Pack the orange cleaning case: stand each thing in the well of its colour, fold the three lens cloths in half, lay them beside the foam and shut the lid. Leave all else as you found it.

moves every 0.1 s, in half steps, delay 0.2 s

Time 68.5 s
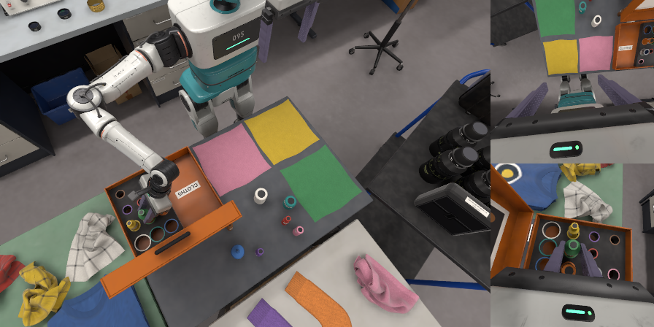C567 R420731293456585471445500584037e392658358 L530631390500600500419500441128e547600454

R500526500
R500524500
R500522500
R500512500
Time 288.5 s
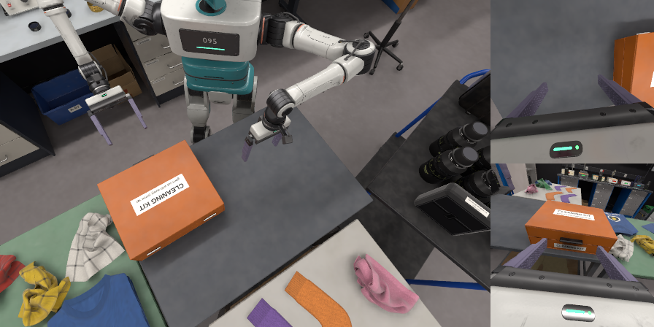C567 R399715363550541423416500445126e351624453 L522713351488599492417486446128e591644400

done
